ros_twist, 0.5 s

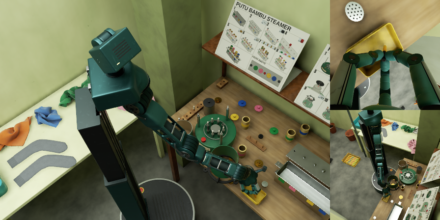R 533 -249 54, 22 -36 -91, -52 -83 20, 3, tips 0 -12 150, 7 4 149, -8 5 149. Base. Camera 111 -838 1648, 5 61 -79, 97 -22 -11

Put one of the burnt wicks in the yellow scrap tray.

twist: {linear: {x: 0.000, y: 0.000, z: 0.002}, angular: {x: 0.00, y: 0.00, z: 0.00}}
gripper: {position: 0.008}
thumb: {thumb_x: 0.000, thumb_y: -0.026, thumb_z: 0.009}
index: {index_x: 0.026, index_y: 0.016, index_z: 0.015}
middle: {middle_x: -0.027, middle_y: 0.017, middle_z: 0.014}
cmd_vel: {linear: {x: 0.000, y: 0.000}, angular: {z: 0.000}}
